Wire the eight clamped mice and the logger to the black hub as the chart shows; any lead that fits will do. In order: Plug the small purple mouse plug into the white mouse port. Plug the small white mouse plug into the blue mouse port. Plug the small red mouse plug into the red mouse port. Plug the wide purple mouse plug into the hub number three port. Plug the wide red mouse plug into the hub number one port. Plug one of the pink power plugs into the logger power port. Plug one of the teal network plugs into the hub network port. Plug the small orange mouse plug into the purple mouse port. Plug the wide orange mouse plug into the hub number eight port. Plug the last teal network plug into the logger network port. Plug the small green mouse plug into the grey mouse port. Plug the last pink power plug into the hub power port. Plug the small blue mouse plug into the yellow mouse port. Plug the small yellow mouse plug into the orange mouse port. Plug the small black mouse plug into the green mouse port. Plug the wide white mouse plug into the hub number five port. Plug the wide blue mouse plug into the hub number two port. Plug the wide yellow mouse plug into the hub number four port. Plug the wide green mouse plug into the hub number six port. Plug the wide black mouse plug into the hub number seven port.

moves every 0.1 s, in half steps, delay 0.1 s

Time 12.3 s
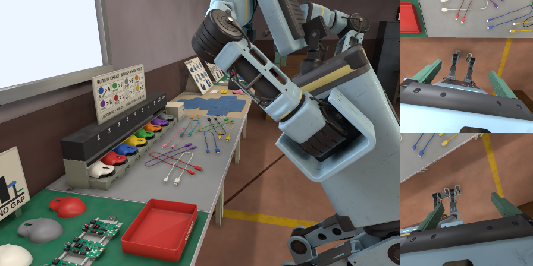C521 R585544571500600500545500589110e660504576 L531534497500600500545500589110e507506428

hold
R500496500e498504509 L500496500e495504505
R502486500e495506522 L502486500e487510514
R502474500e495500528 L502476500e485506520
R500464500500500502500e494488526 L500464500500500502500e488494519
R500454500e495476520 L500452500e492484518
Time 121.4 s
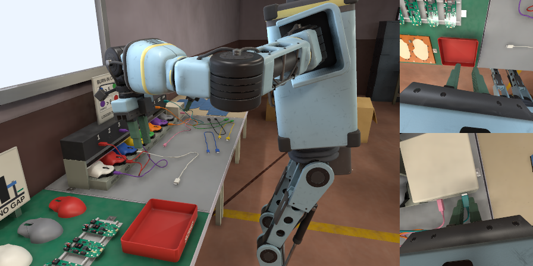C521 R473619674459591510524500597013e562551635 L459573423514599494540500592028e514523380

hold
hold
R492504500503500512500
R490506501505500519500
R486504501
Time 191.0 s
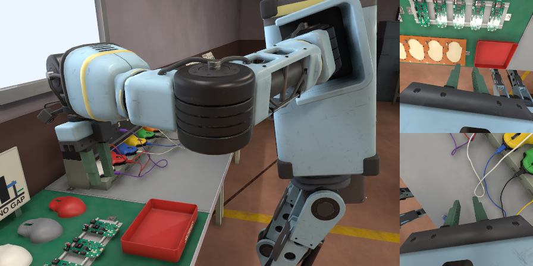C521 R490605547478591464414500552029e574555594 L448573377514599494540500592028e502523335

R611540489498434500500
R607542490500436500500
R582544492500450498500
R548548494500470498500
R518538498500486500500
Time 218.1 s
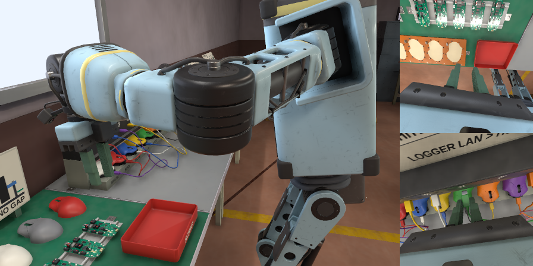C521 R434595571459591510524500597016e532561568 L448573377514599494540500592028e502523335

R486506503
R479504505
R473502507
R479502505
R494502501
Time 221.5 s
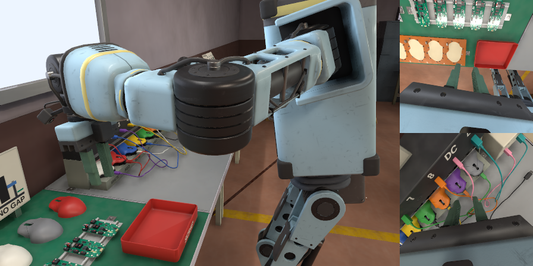C521 R464592610474591533579501562029e554563583 L448573377514599494540500592028e502523335

R571520594500544498500
R571522594500544500500
R570522592502546500500
R570524592501546498500
R570526592500544498500
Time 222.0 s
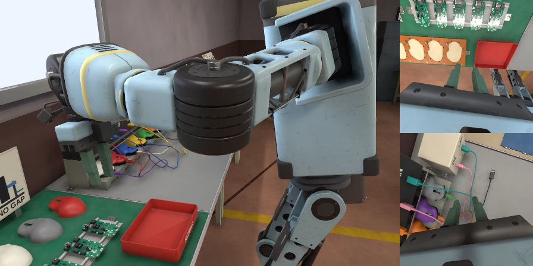C521 R483597635490591540597500524029e561561588 L448573377514599494540500592028e502523335

R570528592500544500500
R561546579502538500500
R546570559502530500500
R527580532502518500500
R509570512
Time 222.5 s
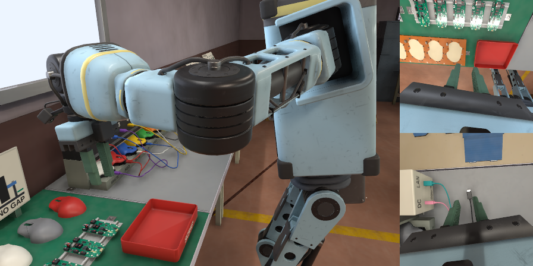C521 R499610655504591541599500490029e559560588 L448573377514599494540500592028e502523335

R500546500500500500500
R498518499
hold
hold
R500506498
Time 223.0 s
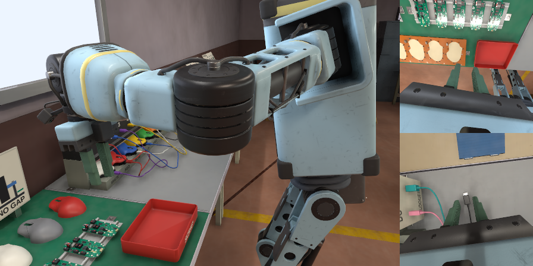C521 R499618656505591541599500489029e558561586 L448573377514599494540500592028e502523335

R497530497
R497554495500502500500
R497554497
R498540499
R500520500
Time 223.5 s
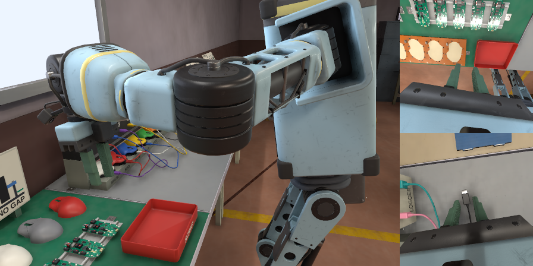C521 R499628655505591541599500488029e553562583 L448573377514599494540500592028e502523335

hold
hold
R501504498500500500500
hold
hold
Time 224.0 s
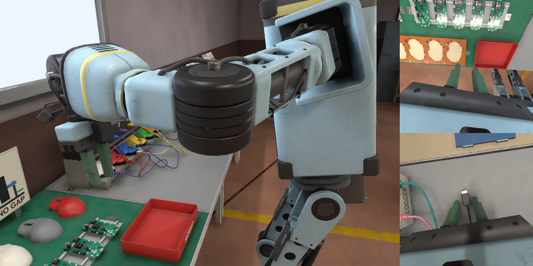C521 R499629656505591542599501488030e554562583 L448573377514599494540500592028e502523335

R502504500500500498470
hold
hold
R504504499
hold
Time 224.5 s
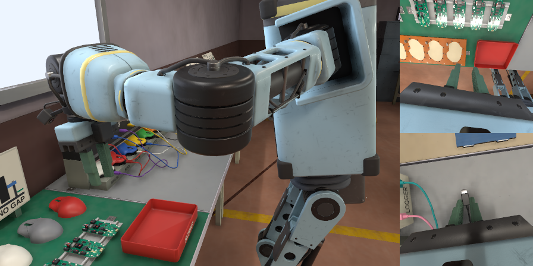C521 R498629655505591542599501488016e553562583 L448573377514599494540500592028e502523335

hold
hold
R502476500
R502444500
R498408500
R497394495498496500500e534478529
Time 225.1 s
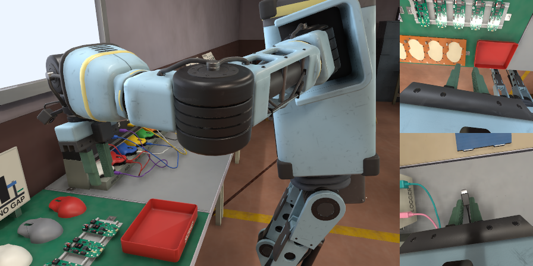C521 R499621655505591542599500488015e558562586 L448573377514599494540500592028e502523335

R478398470498482500500
R461416444500466500500
R447444421500452500500
R438464408500444500500
R432476402498442500500
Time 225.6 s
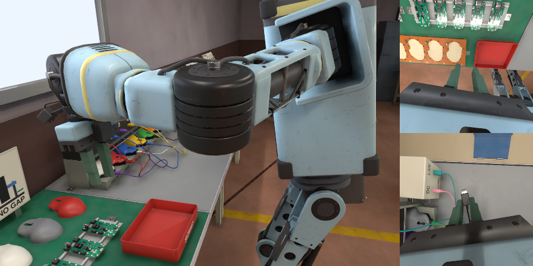C521 R490599642493591542599500516015e564561589 L448573377514599494540500592028e502523335

R431478400498442500500
R432478402498442500500
R432478402500442500500
R432476402500442500500
R434478401500442500500
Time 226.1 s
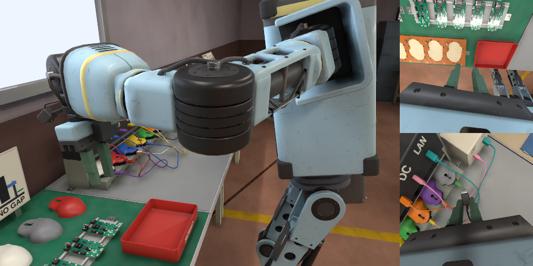C521 R472593616473591533577500564015e560563586 L448573377514599494540500592028e502523335

R434478403498442500500
R432480404498442500500
R428484409500444500500
R424492420500450500500
R431506455498468500500
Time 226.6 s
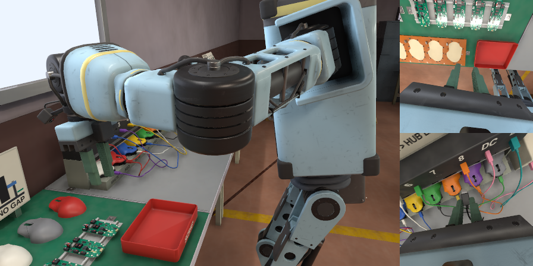C521 R453588590461591515534499594015e547561580 L448573377514599494540500592028e502523335

R446518489
R470516503500498502500
hold
hold
hold
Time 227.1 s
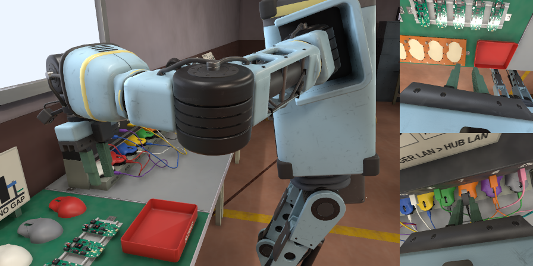C521 R444591587459591510524500597016e541560577 L448573377514599494540500591028e502523335

hold
hold
R488518503
R476532504
R474524504
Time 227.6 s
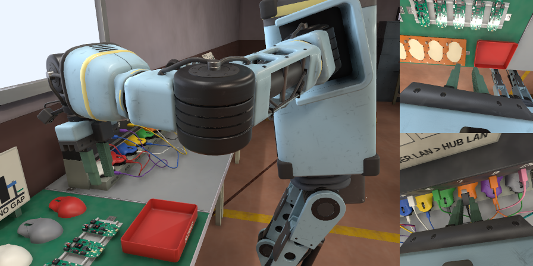C521 R441594588459591510524500597016e539560576 L448573377514599494540500592028e502523335

R478508503
R484504504
R486506503
R479504505
R471502507
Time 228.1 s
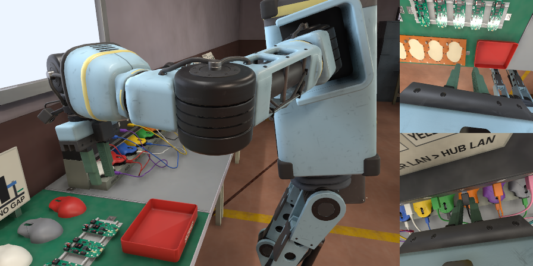C521 R438595589459591510525500597015e535558573 L448573377514599494540500591028e502523335

R479502505
R490502502
R492502502
hold
hold
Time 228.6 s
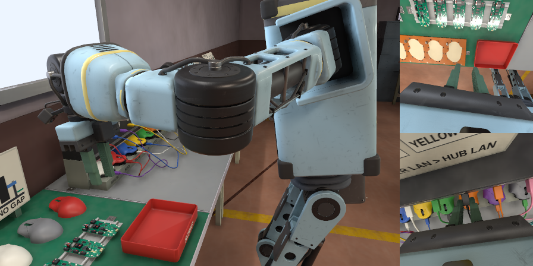C521 R437595589460591510525500597015e534558573 L448573377514599494540500592028e502523335

R498502500500500500500
hold
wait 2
R500500500
hold
hold
